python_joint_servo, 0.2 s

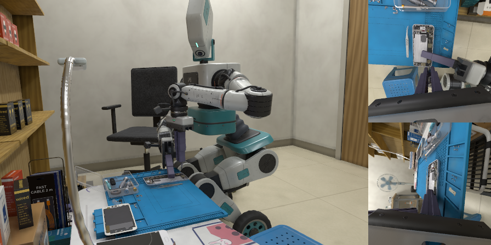R joints 34 -4 -76 82 -141 25 -97, 356 325 18, 18 92 -35, -7 -34 -94, 0. L joints 39 75 -41 135 82 -98 -113, 310 305 71, 0 -1 -100, 22 -98 1, 9. Torso joints 20. Camera 631 1286 373, -32 -93 -16, -94 33 -3
right.servo_j([0.599, -0.066, -1.325, 1.434, -2.461, 0.431, -1.691])
right.gripper.move(0.000)
left.servo_j([0.685, 1.306, -0.708, 2.360, 1.428, -1.708, -1.975])
left.gripper.move(0.009)
torso.move(0.020)

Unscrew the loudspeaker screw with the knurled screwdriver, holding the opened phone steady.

right.servo_j([0.600, -0.067, -1.326, 1.431, -2.460, 0.436, -1.691])
left.servo_j([0.683, 1.305, -0.710, 2.359, 1.425, -1.707, -1.975])
left.gripper.move(0.000)
